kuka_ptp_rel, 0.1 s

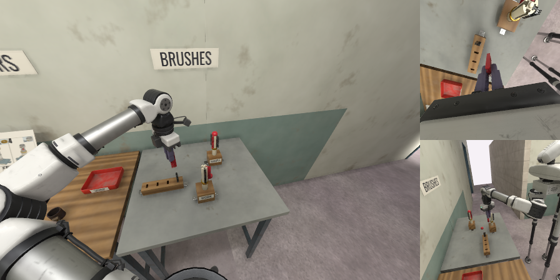R joints -61 104 74 108 72 100 8, 686 39 253, 1 1 -100, -86 -52 -1, 8. Torso joints 622. Base. Camera 255 -20 630, 79 -19 -59, -23 -97 0

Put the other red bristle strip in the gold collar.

PTP_REL {A1 2.22, A2 0.81, A3 -1.34, A4 0.61, A5 -1.06, A6 0.99, A7 3.17}
GRIP(6.8)
